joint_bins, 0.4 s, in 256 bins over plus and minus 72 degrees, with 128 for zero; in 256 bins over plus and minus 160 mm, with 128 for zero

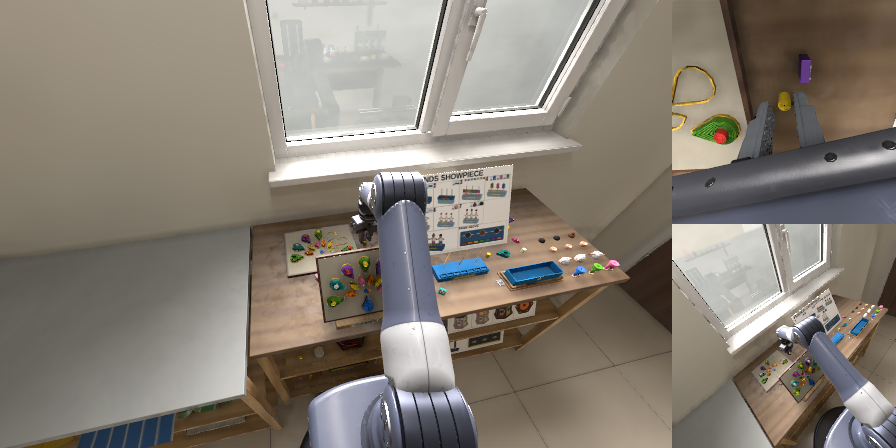R joints 8 71 51 0 58 -23, 659 -88 34, 1 0 -100, 25 -97 0, 23. Torso joints 497. Base. Camera 22 139 785, 69 -12 -71, -17 -98 0

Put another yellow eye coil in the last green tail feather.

128 130 128 128 127 128 53 128 128 128 128
